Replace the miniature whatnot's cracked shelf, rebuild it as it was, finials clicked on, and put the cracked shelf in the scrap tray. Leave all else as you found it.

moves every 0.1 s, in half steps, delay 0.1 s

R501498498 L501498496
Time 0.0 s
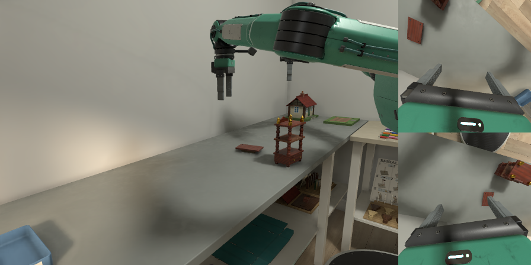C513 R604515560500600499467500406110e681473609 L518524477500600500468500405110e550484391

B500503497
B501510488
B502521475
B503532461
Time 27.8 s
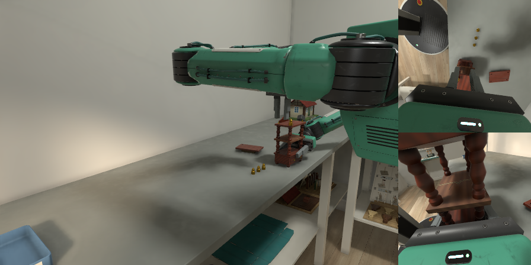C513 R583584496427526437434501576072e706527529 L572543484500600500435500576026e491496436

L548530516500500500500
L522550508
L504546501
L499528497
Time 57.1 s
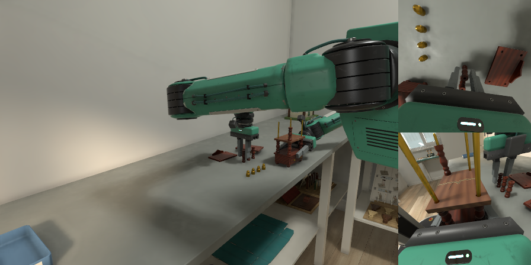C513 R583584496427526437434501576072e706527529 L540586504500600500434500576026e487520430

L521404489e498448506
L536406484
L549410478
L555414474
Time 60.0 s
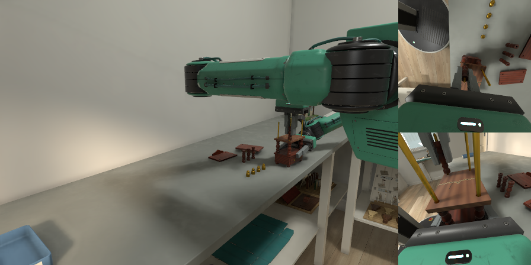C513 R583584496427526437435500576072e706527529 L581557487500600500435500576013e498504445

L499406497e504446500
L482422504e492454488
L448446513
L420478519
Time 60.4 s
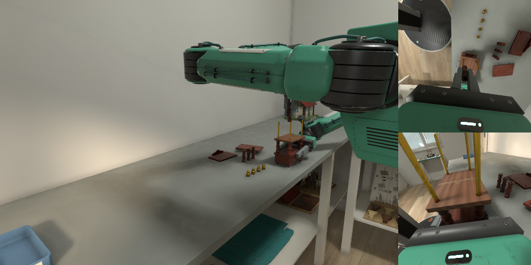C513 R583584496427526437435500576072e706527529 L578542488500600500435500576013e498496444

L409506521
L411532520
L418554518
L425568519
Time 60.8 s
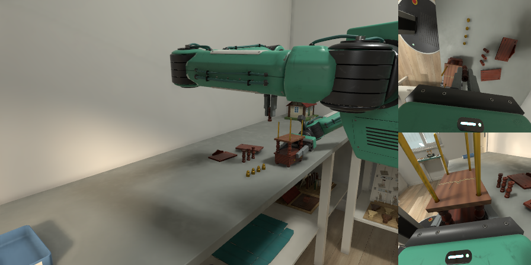C513 R583584496427526437435500576072e706527529 L560545492500600500435500576013e490497435

L430572516
L430574516e479534471
L432574517
L434574516
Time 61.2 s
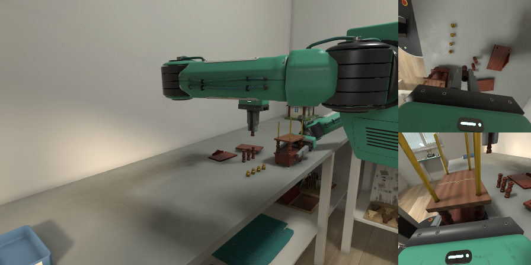C513 R583584496427526437435500576072e706527529 L545560496500600500435500576013e484506428

L441578514
L456584509
L479584505
L494574500e504534500
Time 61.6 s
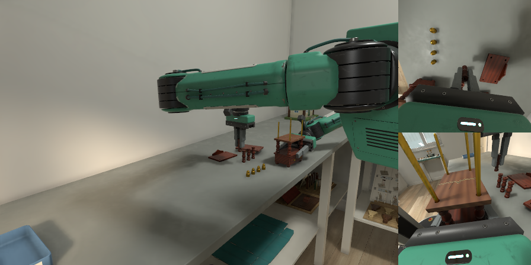C513 R583584496427526437435500576072e706527529 L534577499500600500434500576013e482514423

L501558498e507524505
L500536500
L501520498
L500506500
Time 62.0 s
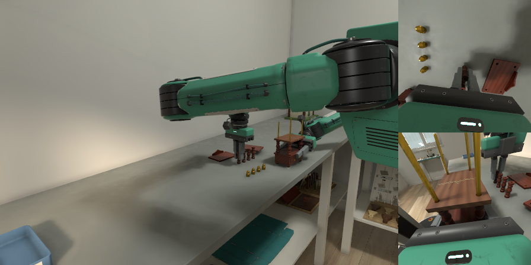C513 R583584496427526437434500576072e706527529 L534589499500600500435500576013e482520423

hold
hold
L501502498500498500540
L501502498500498500540
L501500498502500501540
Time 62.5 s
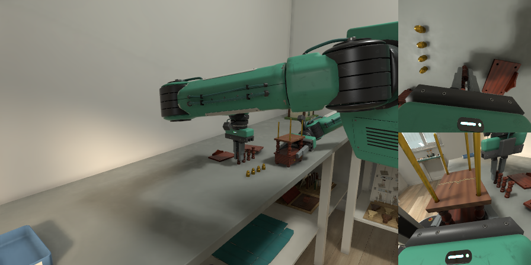C513 R583584496427526437434500576072e706527529 L534589499500600500434500575030e483520424

L500496500503500499540
L501498498501500498529
L499498497500500500500
hold
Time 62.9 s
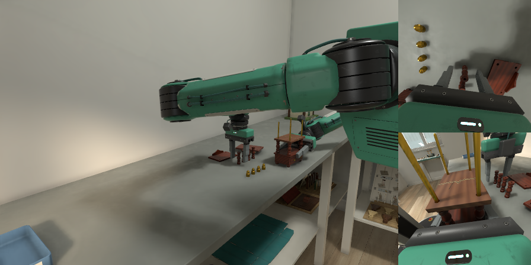C513 R583584496427526437434500576072e706527529 L534589499500600500434500575068e482520423

hold
L500480500
L500444500
L501408498
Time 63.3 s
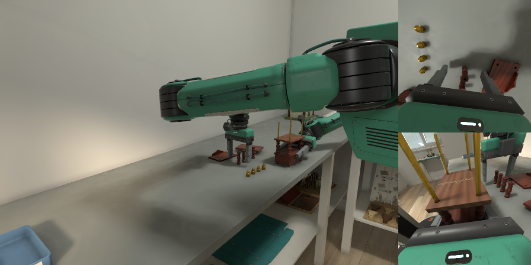C513 R583584496427526437434500576072e706527529 L534588499500600500434499575082e482520423

L501390496
L509386499e501444509
L526390499e506440517
L550400497
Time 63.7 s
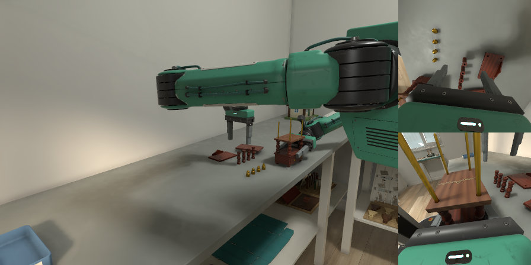C513 R583584496427526437434500575072e706527529 L535564499500600501434499575082e482507424

L574412498
L591432498
L605450499
L610470498
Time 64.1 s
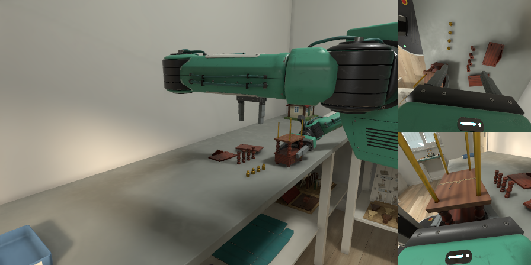C513 R583584496427526437434500575072e706527529 L551548499500600501434499575082e489499434

L614484498e559484565
L615494496e565486565
L617498497
L595516497
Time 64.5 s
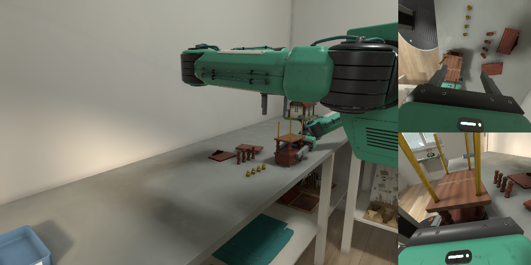C513 R583584496427526437434500575072e706527529 L575545499499600500434499575082e502496447

L552546498
L516570497
L501578496
L499572497
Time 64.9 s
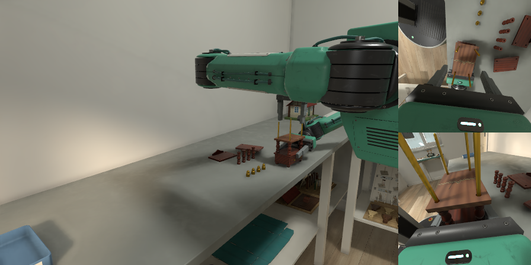C513 R583584496427526437434500575072e706527529 L585553499499600500434500575082e506501451

L501568498
L499552497e502524501
L499528497
L498508499
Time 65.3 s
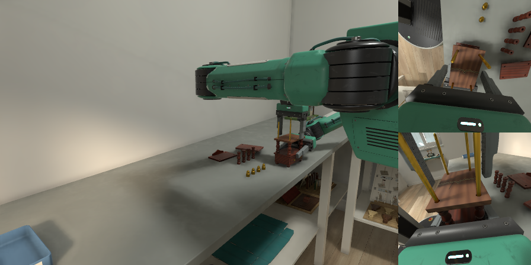C513 R583584496427526437434500576072e706527529 L585567499500600500434500575082e506509451

hold
hold
hold
L499498497500500500460
L499498497500500500460
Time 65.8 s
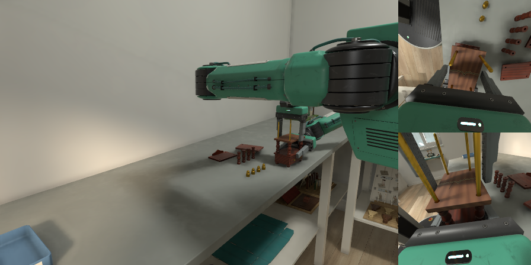C513 R583584496427526437434500576072e706527529 L585568499500600500434500575082e506509451

L501498498500500500460
L501498498500500500490
L499476497500500500490
L499438497501500498490
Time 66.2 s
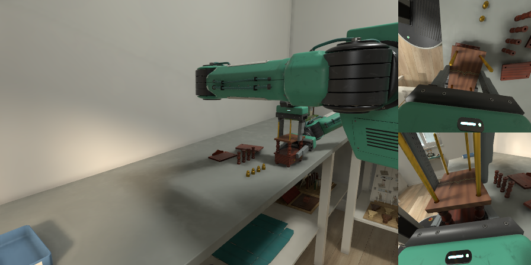C513 R583584496427526437434500576072e706527529 L585568499500600500434500575071e506509451

L498410499
L498398499500500500500
L483408494
L456422488e470454472
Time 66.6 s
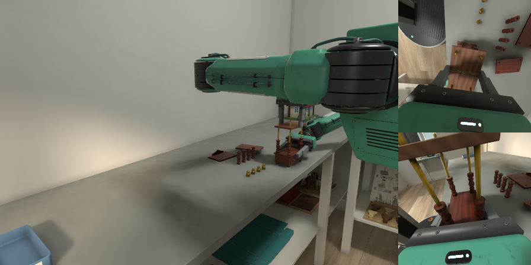C513 R583584496427526437435500576072e706527529 L585553499501600500434500575071e506501451

L424448480
L402474476
L393498473
L389508471
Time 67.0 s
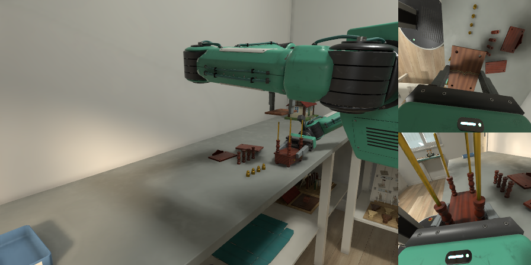C513 R583584496427526437434500576072e706527529 L571541496500600501434500575071e496495442

L391516472
L393528473
L401542473e451526426
L407556476e458524429
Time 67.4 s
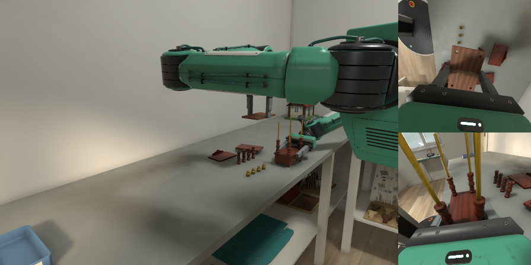C513 R583584496427526437434500576072e706527529 L549545490501600500434500575071e483500426

L412566478
L418574480
L422576479
L426580481
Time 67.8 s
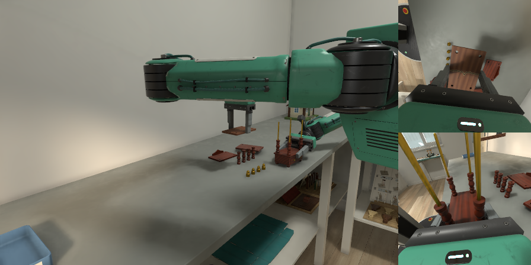C513 R583584496427526437435500576072e706527529 L530558486500600500434500575071e475506411

L426580481
L425580483
L434580484e491530460
L447582487e495526473
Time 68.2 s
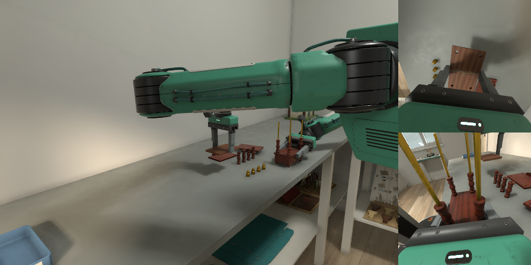C513 R583584496427526437435500576072e706527529 L513577482500600500434500575071e471515398

L467574490
L487562495
L498540499
L503522499
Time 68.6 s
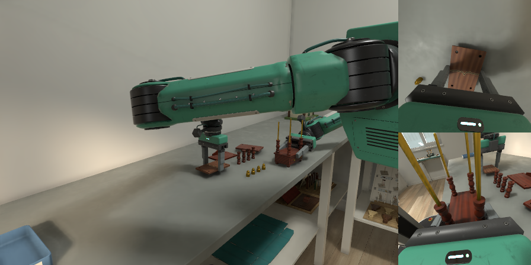C513 R583584496427526437435500576072e706527529 L507592480500600500434500575071e471520396

hold
L503502499
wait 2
L503502499500500500510
hold
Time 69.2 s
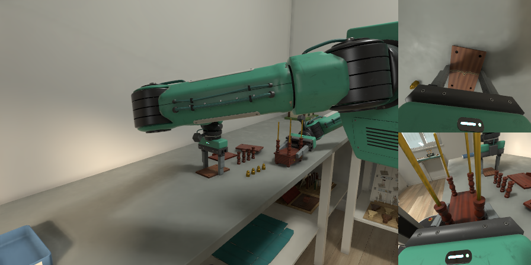C513 R583584496427526437435500576072e706527529 L507593480500600500434500575071e471521396

hold
hold
L503496499
L501484498
